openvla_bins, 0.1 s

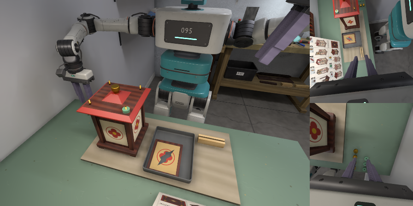R -340 -11 718, -1 78 62, -97 -17 20, 40. L 296 -127 390, -31 69 65, 26 -60 76, 28. Base. Camera 552, 1 -78 -62

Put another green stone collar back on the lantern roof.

122 134 140 128 128 128 80 128 128 128 128 128 128 55 128 128 128
